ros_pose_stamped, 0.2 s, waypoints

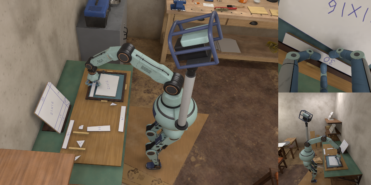R 583 -220 29, 1 -7 -100, 2 100 -7, 27, tips 0 -19 130, 21 8 132, -21 9 132. Base. Camera 246 1050 1443, -2 -65 -76, -100 -4 6
pose: {position: {x: 0.5834, y: -0.2204, z: 0.0291}, orientation: {x: 0.008, y: 0.999, z: -0.033, w: 0.007}}
gripper: {position: 0.0270}
thumb: {thumb_x: 0.0000, thumb_y: -0.0193, thumb_z: 0.1300}
index: {index_x: 0.0207, index_y: 0.0084, index_z: 0.1321}
middle: {middle_x: -0.0210, middle_y: 0.0088, middle_z: 0.1320}
base: {forward: 0.0000, left: 0.0000, turn_left: 0.000}

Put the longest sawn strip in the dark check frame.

pose: {position: {x: 0.5834, y: -0.2204, z: 0.0311}, orientation: {x: 0.008, y: 0.999, z: -0.033, w: 0.007}}
gripper: {position: 0.0259}
thumb: {thumb_x: 0.0000, thumb_y: -0.0243, thumb_z: 0.1310}
index: {index_x: 0.0187, index_y: 0.0104, index_z: 0.1301}
middle: {middle_x: -0.0190, middle_y: 0.0108, middle_z: 0.1300}
base: {forward: -0.0001, left: 0.0000, turn_left: 0.000}
